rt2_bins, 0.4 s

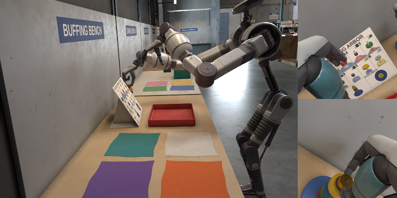R 1005 -158 178, 0 -1 -100, 100 1 0, 14, tips 19 35 153, 25 83 155, 9 56 86. L 777 151 376, 0 0 -100, -100 0 0, 119, tips 22 14 152, 30 -130 154, 6 -130 154. Base. Camera 614 2005 586, 10 -96 -24, -99 -9 -5

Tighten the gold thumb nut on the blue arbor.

0 128 128 128 128 128 128 208 122 117 130 131 138 129 128 128 128 128 128 128 128 128 128 0 128 128 128 128 128 128 128 128 128 128 128 128
